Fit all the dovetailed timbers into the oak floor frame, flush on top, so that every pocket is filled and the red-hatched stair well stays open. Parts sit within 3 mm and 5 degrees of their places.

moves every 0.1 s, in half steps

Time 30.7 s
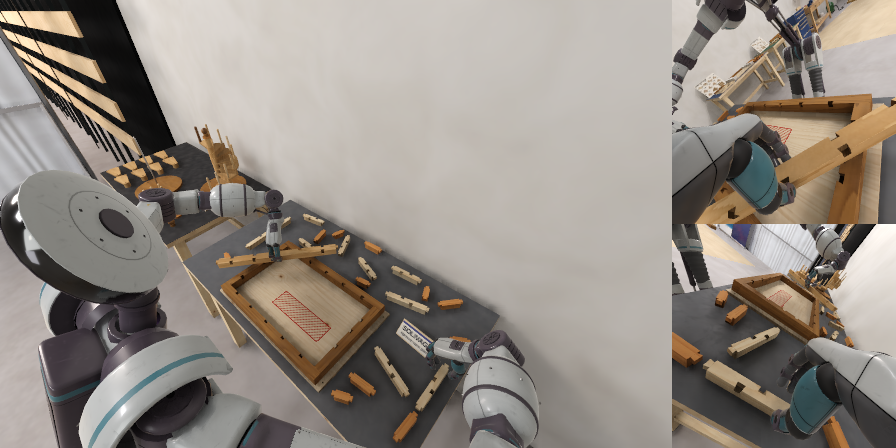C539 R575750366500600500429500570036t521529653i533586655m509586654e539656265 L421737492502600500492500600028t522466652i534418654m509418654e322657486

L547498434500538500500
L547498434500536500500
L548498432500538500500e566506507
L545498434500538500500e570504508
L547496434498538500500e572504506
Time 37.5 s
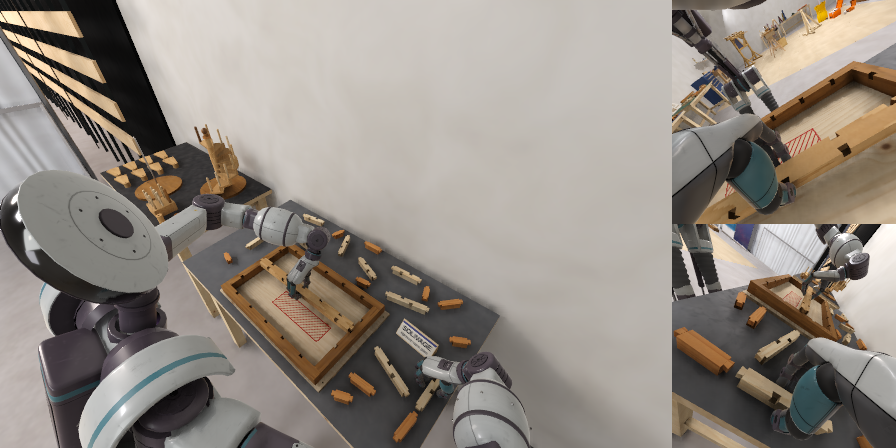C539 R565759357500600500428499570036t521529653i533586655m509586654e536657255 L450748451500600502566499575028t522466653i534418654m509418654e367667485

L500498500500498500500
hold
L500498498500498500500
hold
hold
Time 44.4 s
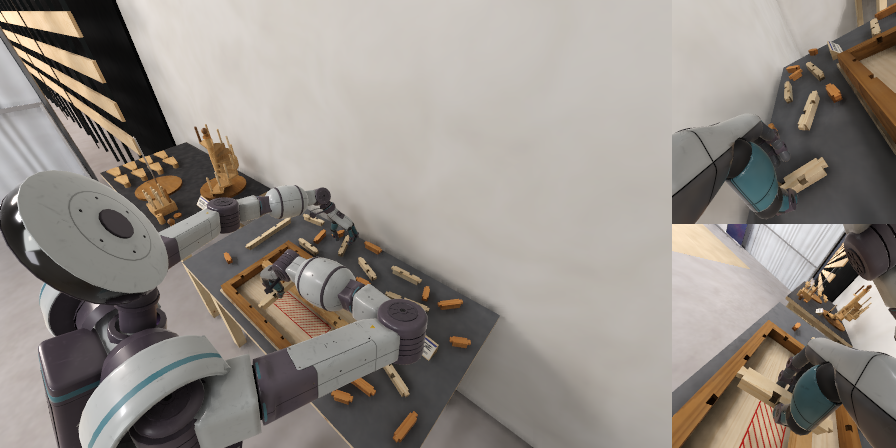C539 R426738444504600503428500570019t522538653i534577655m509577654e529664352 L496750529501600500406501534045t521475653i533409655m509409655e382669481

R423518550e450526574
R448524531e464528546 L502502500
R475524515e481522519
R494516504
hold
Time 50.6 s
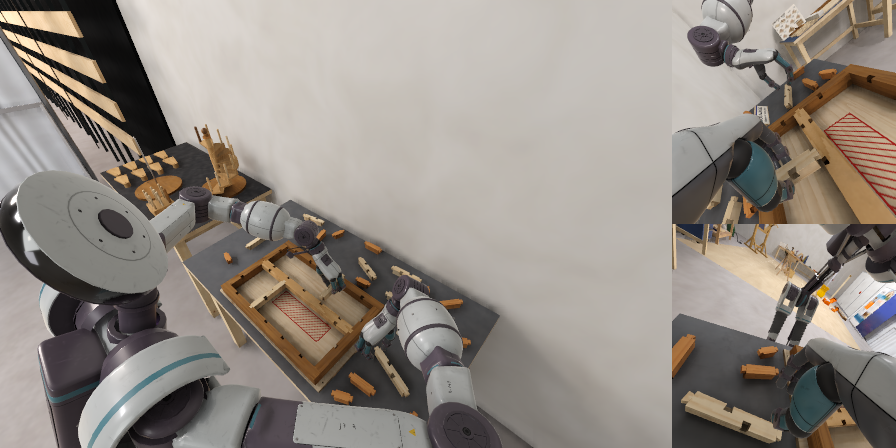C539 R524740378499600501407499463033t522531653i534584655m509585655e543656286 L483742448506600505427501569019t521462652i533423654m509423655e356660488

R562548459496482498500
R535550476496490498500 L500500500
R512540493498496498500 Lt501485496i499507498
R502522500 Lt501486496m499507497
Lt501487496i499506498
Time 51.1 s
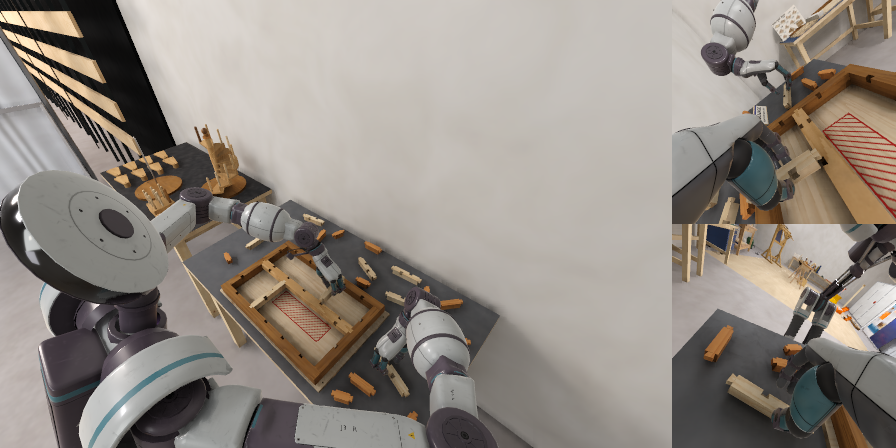C539 R532750372499600500411499455033t522531653i534584655m509585655e542660286 L482743447506600505427501569019t521462653i533422654m509423655e356661488

L500500500t501488496
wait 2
Lt501484496i499507498m500507497
Lt501483495m500508497
Lt501482495i499508498m500509497
R498502500 L500500500m499509497
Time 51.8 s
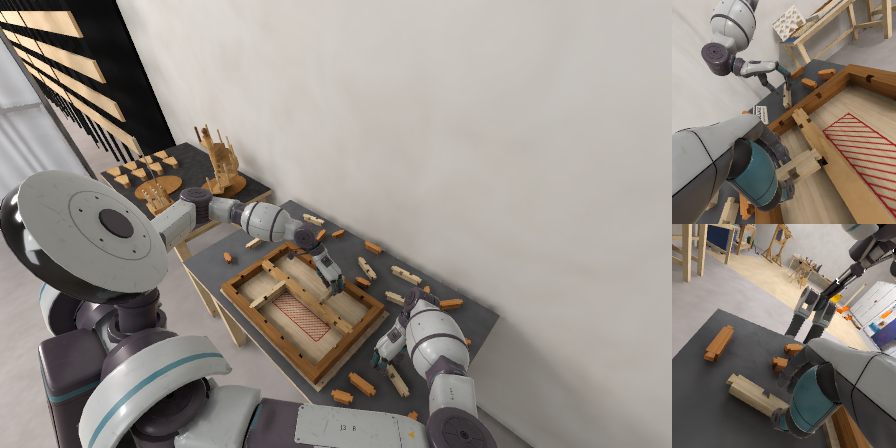C539 R532750372500600500411500455033t522531653i534584655m509585655e542660286 L482743447506600505427501569019t521462653i533423654m509423655e356661488

R498510498 L500504500500504500500t501483495
R500520498e500500506 L500508500500506500500
R500526500 L500512500t501485496
R500526502 L500514500
R500526500 L496512496
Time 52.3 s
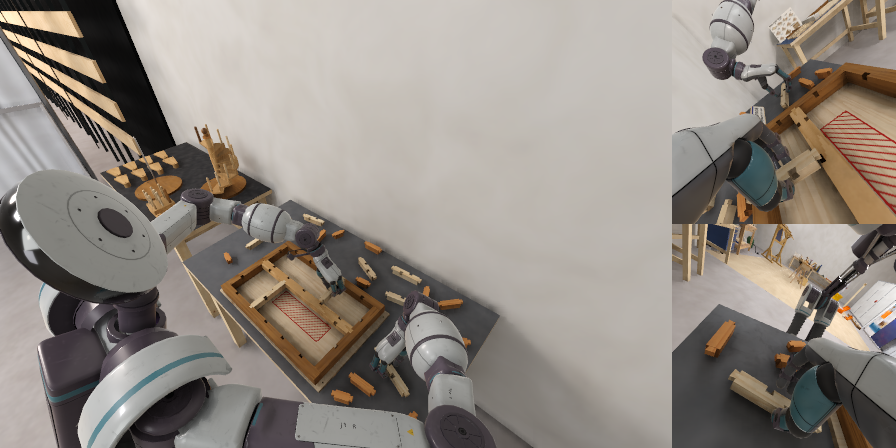C539 R532756372500600499411499455033t522531653i534584655m509585655e542661288 L482745447506600504429501571019t521462653i533423654m509423655e356662487

R500518500 L494504496500500502500t501485496i500507498m500508497
R500512500 L498504498494500506500m500507497
R500508500 L502510502489500509500t501486496
R500504500 L504514504492500508500i499506498
R500502500 L504514502
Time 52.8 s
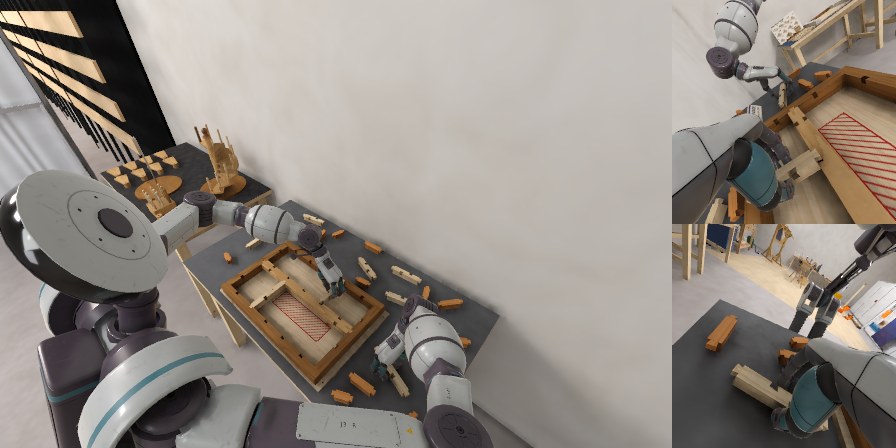C539 R532759372500600500411500455033t522531653i534584655m509585655e542663288 L482748447501600499429501571019t521462653i534423654m509423655e358665487

L502514502
L500514500
L500516500
L500516500
hold
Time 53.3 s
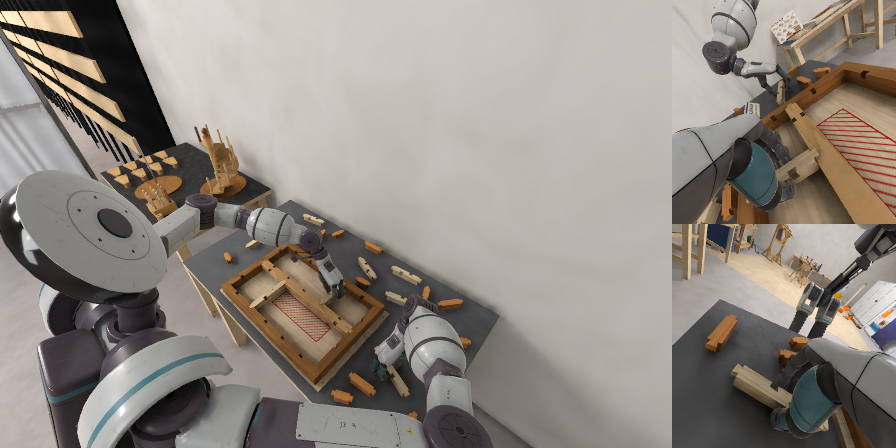C539 R532759372500600500411500455033t522531653i534584655m509585655e542663288 L482752447501600499429501571019t521462653i534423654m509423655e359667486

L500502500
hold
hold
Rt500502500i500497500m500498500 L500502500t501489497i499505499m499506498
Rt500505500i500493500m500495500 L500506502t500496499i500502499m500502499
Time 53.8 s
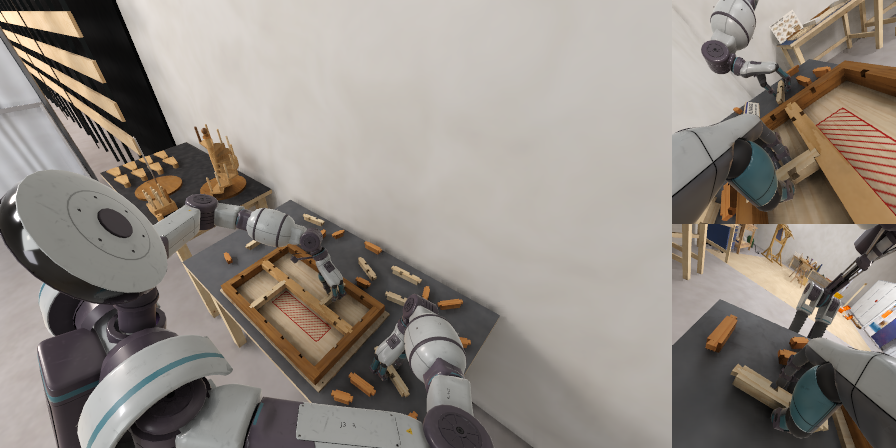C539 R532759372500600500411500455032t522532653i534584655m509584655e542663288 L482752447501600499429501571019t521462653i534423654m509423655e359667486

Rt500505500m500495500 L500504500t500501500i500499500m500499500e506494502
Rt500505500i500494500m500495500 L500500500e506492502
Rt500501500m500495500 L500498500t500501500i500499500m500499500
Rt500507498i499495498m500497498 L500494500i500499500m500499500
Rt501515495i498492497m500495497 L500484500t500503500i500497500m500497500
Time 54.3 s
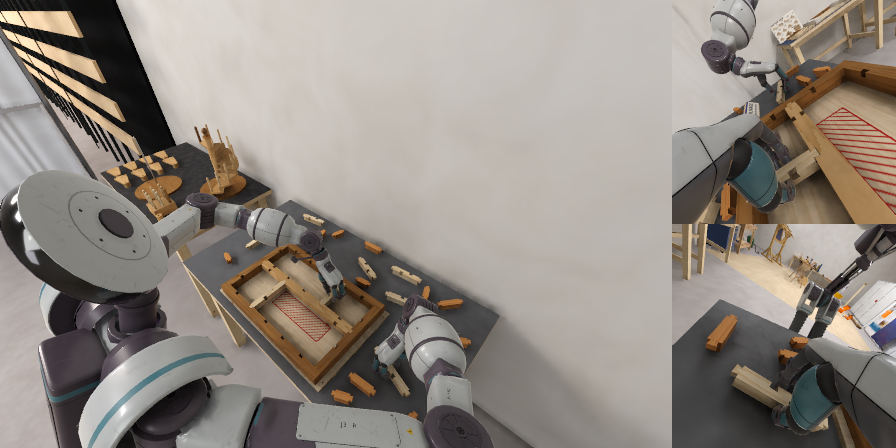C539 R532759372500600500411500455021t521536654i534576655m509577655e542663288 L482752447501600499429501571023t521465653i534421654m509421655e359666486

Rt502518495i498492497m499495497 L500468504t500506500i500495500m500494500
R500496500t502516496 L495448520500494502500t500505500
R500494500t502517495i499490497m499493497 L492436540500486502500t500502500
R500482500 L486452569500474500500e455464510
R498468500 L477478595500466500500e450474507
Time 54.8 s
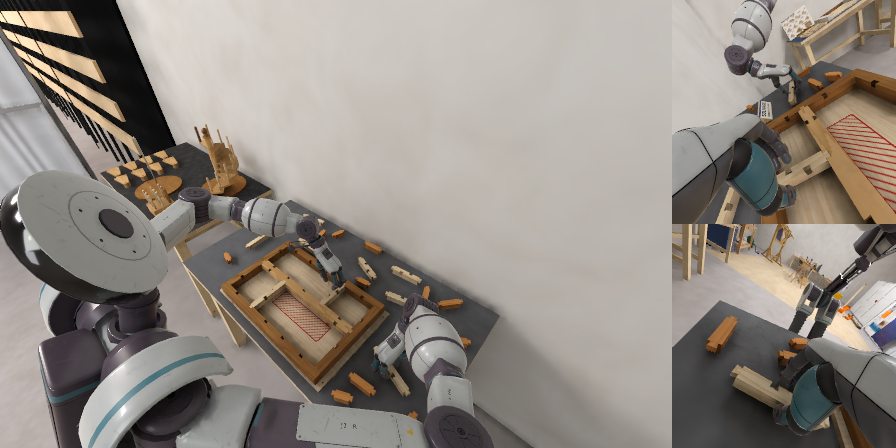C539 R532757372500600500411500455019t521538653i534576655m508578654e542662288 L481740456501600499422501562034t521469653i534416654m509415655e354659488

R498440502e505470488 L474492607500462500500e448484503
R496418504500502500500e505462484 L476496607500462500500e452488502
R479420511500514500500e503468482 L479498605500462498500e460488500
R457440518500526500500t502516496m500493498 L477502605502462500500e464488500
R445464525500532502500 L479500605502462500500e470486500
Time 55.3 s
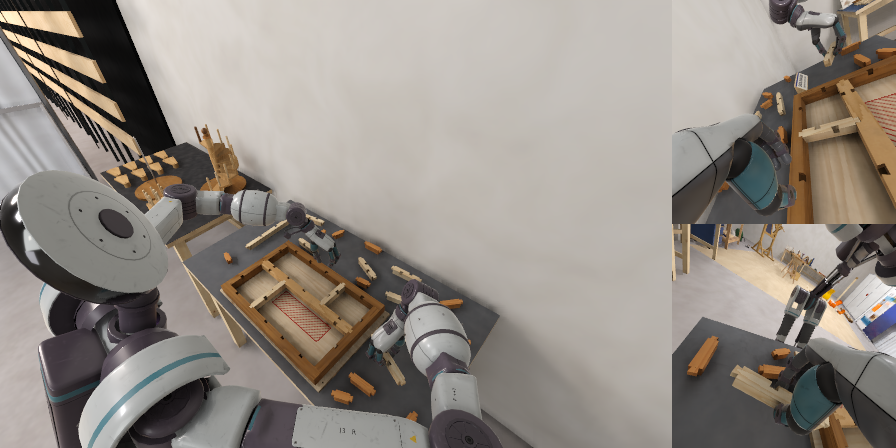C539 R527739374501600500407501464019t521538653i534576655m509578654e543655283 L474738485501600499405501531034t521469653i534416654m509415655e341656489

R441486527502536502500 L478502607502462500500
R439498527502536502500t502515496i498491498m500494498 L476502607502462500500
R439498527504536502500 L477498605502462500500
R437500527504536502500t502514496i499492497e497502486 L477498605502462498500e488488499
R437500527504536502500t502513496i499492497m499495498e497500488 L479500605502460498500e494486502
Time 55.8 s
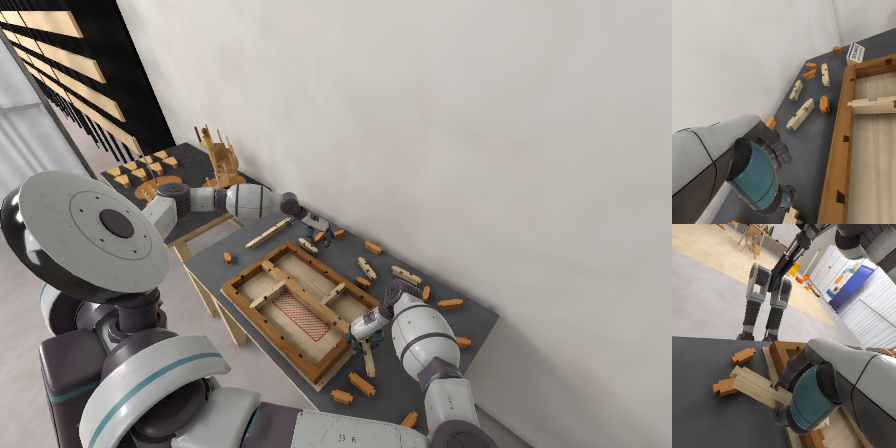C539 R511737382501600501400501497019t521538653i534576655m509578654e542656280 L468739514501600499400501495034t521469653i534416654m509415655e336654489

R439500527504536502500t502512497e499502488 L478500607502460500500e500490500
R439504527504538502500i499493498e497506488 L477502605502462500500e504494502
R439502527504538502500t502513497i499492498e497506490 L476500607502462500500
R437500527504536502500e498504494 L477500605504462500500
R437500527504536500500e500502498 L479500605504462500500
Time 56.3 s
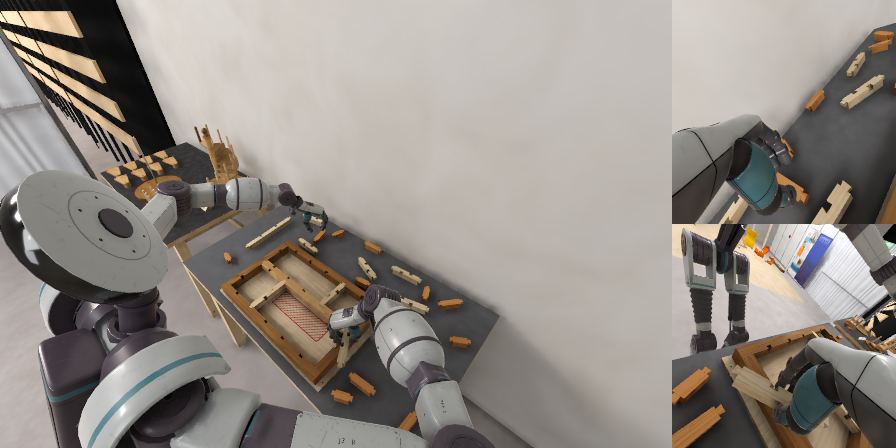C539 R496737389501600502404500527019t521537653i534576655m509578654e542656279 L462739540501600499407501463034t521469653i534416654m509415655e338652489

R437500527504536500500e500502502 L479500605502462500500
R437500527504536500500e500502506 L480498607502462500500
R439504527504536500500e501502512 L480498607504462502500
R441512527504536500500 L479506605504462502500
R445518523504532500500t502512497i499493498 L479512603504462500500
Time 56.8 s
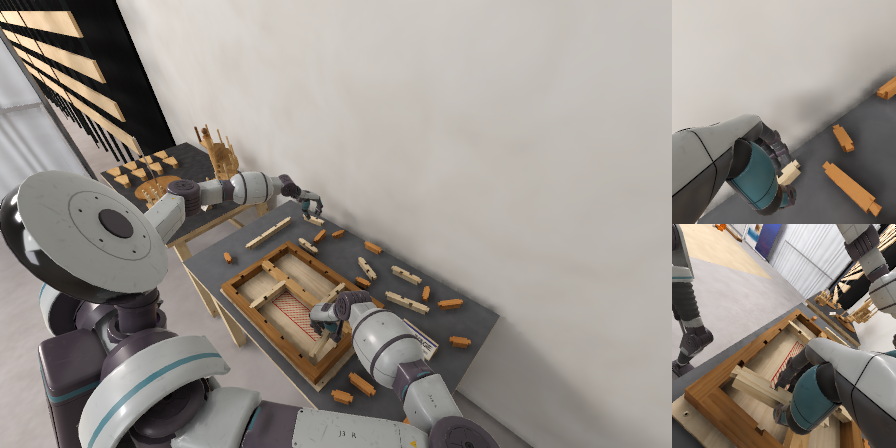C539 R478739397503600503420501560019t521537653i534576655m509578654e542657282 L456739572501600499428500430034t521469653i534416654m509415655e348653489

R459522518504522500500 L483530591504466500500
R476526509502512500500 L488550569502474502500
R490518503 L496552538502486502500
L501538512
L502520500
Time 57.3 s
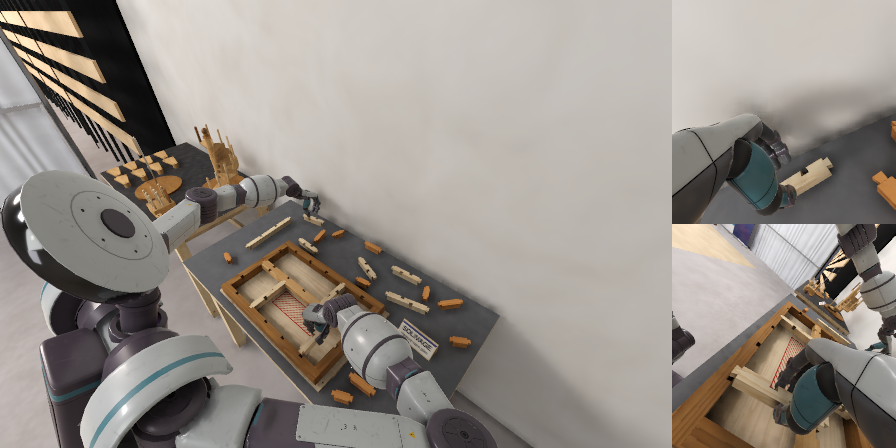C539 R472743400504600504427500569019t521537653i534576655m509578654e542660286 L453749587501600499443500418034t521469653i534416654m509415655e361661487

hold
L500500500502500500500
hold
R502502500
L500502500
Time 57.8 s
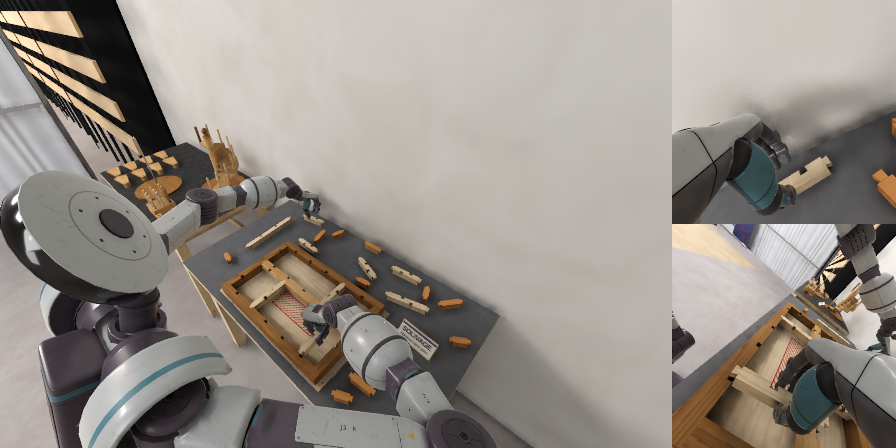C539 R472743400504600504427500569019t521537653i534576655m509578654e542660285 L453750587501600500443500418034t521469653i534416654m509415655e361662487

R500500500 Le502492500
hold
hold
R500504500500506504500 L498512498
R500508500500508504500 L498522498500498500500
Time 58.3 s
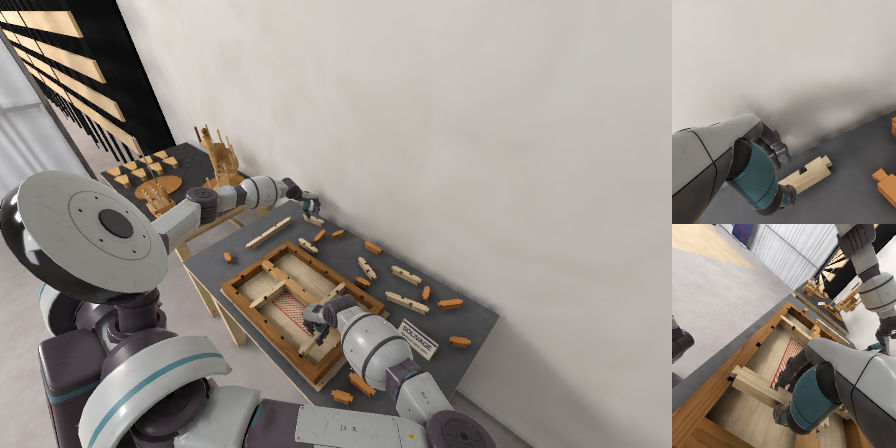C539 R472743400504600504428500569019t521537653i534576655m509578654e542660285 L453750587501600500443501418034t521469653i534416654m509415655e362661487

R500512500500506502500 L498528500
R500514500 L500528500
R496510498 L500526500
R494504496500500502500 L502520500
R498506498496500506500 L502512500
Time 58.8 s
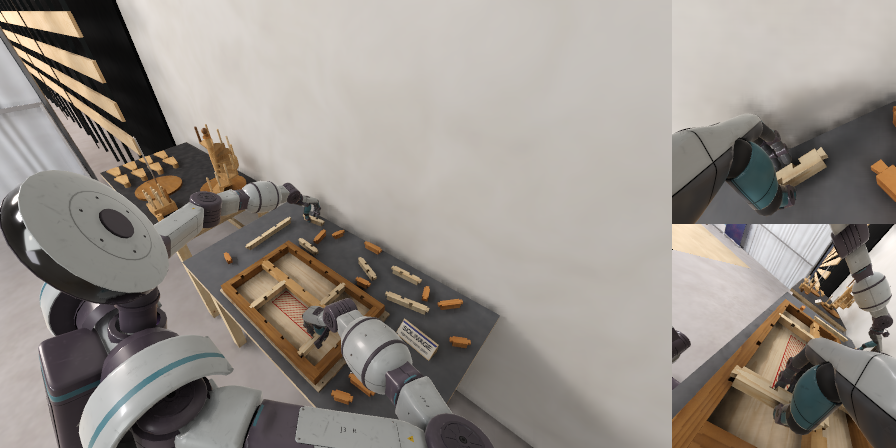C539 R472746399502600504430499572019t521537653i534576655m509578654e542662284 L452757587501600500444500417034t521469653i534416654m509415655e364665486

R502512500492500508500e501496514 L500508500
R502514502494500506500
R502514502
R500514500
R500512500
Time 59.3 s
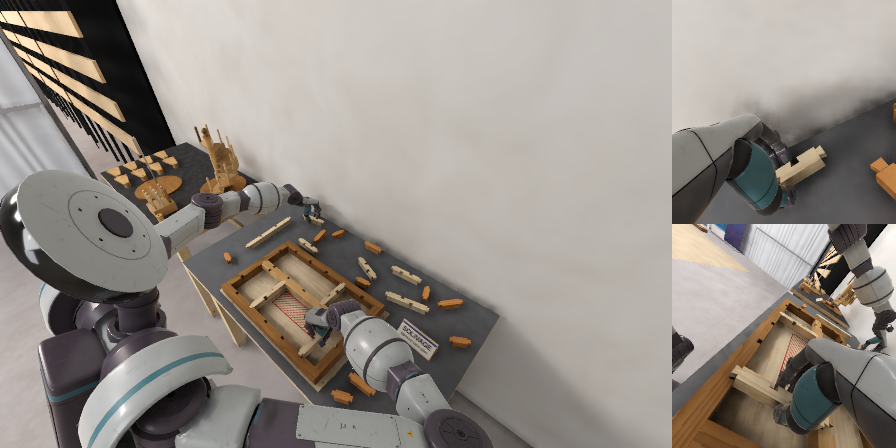C539 R472750399498600500431498572019t521537653i534576655m509578654e542663286 L452759587501600500444500417034t521469653i534416654m509415655e365666486

R500514500t503512497m500496499
R500514500
R500510500
hold
hold
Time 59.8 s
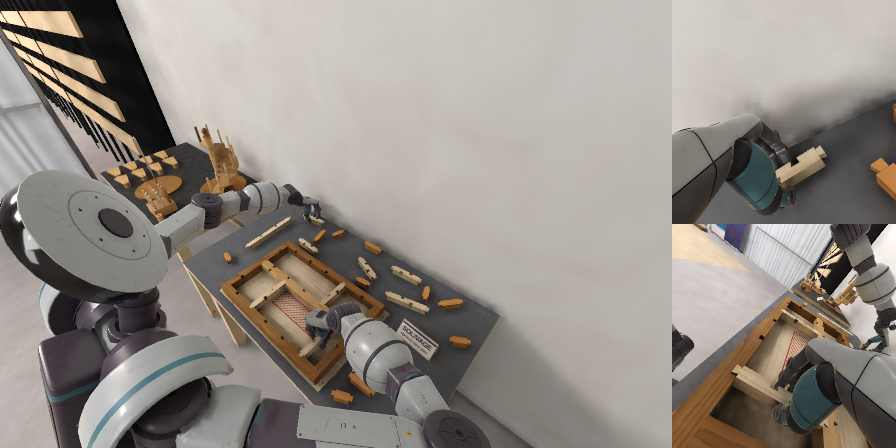C539 R472752399498600500431499572019t521537653i534576655m509578654e542664287 L452759587501600500444500417034t521469653i534416654m509415655e365666486

hold
R498506500t502509498i499494498m500497499 Lt500498500i500501500m500503499
R498510500t501503499i500498499m500499499 Lt500495500i500505500m500506499
Rt500499500i500501500m500501500
R500500500 Lt500496500i500505500m500505500
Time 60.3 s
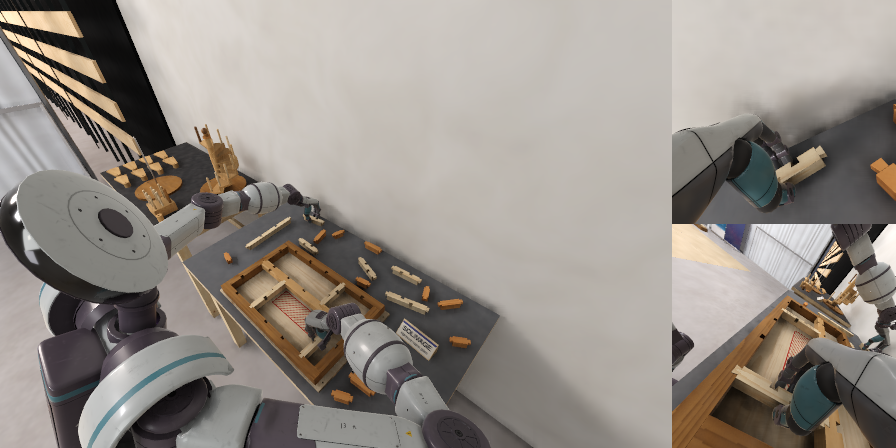C539 R472754399498600500431498572022t521535653i534577655m509578654e541665287 L452759587501600500444501417024t521465653i534420655m509421654e365666486

R500496500i500501500m500501500 Lt500497500i500505500m500504500
R500494500t500499500i500501500m500501500 Lt500497500
R500482500t500497500i500503500m500503500 Lt500496499i499501499m500501499
R502468500t500494500i500507500m500506500 Lt501487497i499505498m499505498
R516448505498502500500t500496500m500505500 L500498500t502479493i498509497m499508496
